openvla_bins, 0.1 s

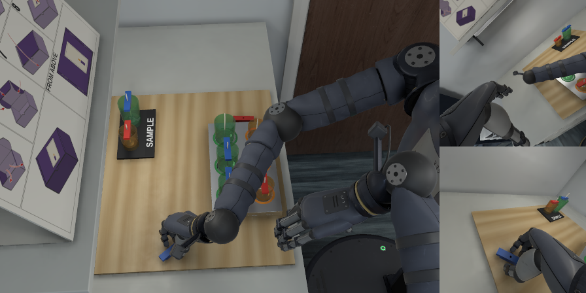R -114 246 1196, -19 71 68, -68 -60 43, 16, tips 15 25 124, 15 69 126, 6 43 74, -10 40 66, -22 39 60. L 167 144 874, 1 58 81, 100 -1 0, 96, tips 15 12 123, 21 -106 124, 4 -106 125, -13 -107 122, -28 -104 102. Camera 1140, 0 -58 -81

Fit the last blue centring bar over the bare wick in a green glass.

128 128 128 128 128 128 1 128 126 128 128 130 128 128 128 128 128 128 128 128 128 128 128 128 128 128 128 128 255 128 128 128 128 128 128 128 128 128 128 128 128 128 128 128
